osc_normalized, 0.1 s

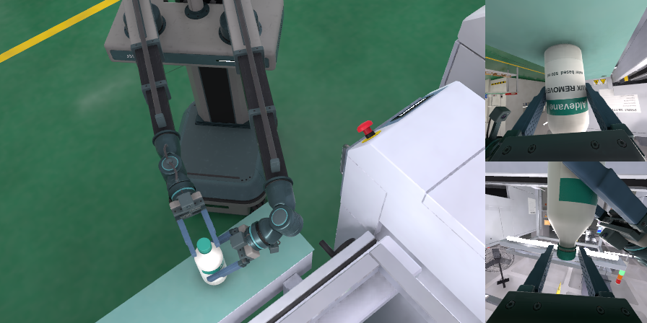R 892 228 1110, 85 52 0, -52 85 0, 47. L 890 221 995, 36 -80 -48, 91 41 0, 69. Camera 1350 492 2229, -53 -16 -84, -15 98 -9

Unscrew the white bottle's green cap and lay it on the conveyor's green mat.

[-0.001, 0.000, 0.000, -0.001, 0.000, -0.119, -0.19, 0.000, 0.000, 0.000, 0.000, 0.000, 0.000, -0.47]
